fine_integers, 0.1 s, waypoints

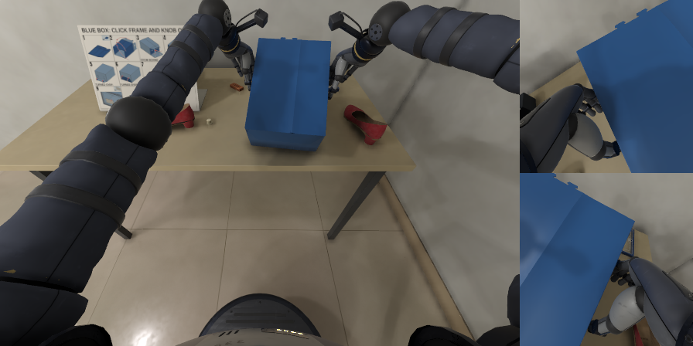R 728 -218 167, 4 24 -97, 99 -16 0, 79, tips 14 0 124, 20 95 125, 4 94 126, -13 94 122, -28 95 107. L 774 29 165, -3 -23 -97, -99 14 0, 60, tips 15 -10 124, 20 -84 125, 4 -85 125, -13 -85 122, -27 -87 109. Base. Head 0 50. Camera 127 0 458, 64 0 -77, 0 -100 0
72810,-21823,16653,-22574,-19308,-2785,7929,1448,-13,12433,2012,9451,12486,426,9380,12554,-1263,9416,12167,-2760,9477,10713,77442,2881,16494,19351,-22320,2325,5981,1453,-964,12435,2040,-8435,12519,398,-8454,12509,-1251,-8466,12159,-2739,-8685,10904,0,0,0,21,8710

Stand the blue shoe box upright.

72810,-21823,19653,-22469,-19386,-2825,7867,1500,31,12424,2235,9429,12496,425,9362,12553,-1260,9434,12166,-2757,9500,10760,77442,2881,18994,19268,-22364,2334,5930,1460,-974,12437,2190,-8432,12524,379,-8456,12490,-1248,-8482,12160,-2699,-8616,10878,-8,0,-3,47,8712
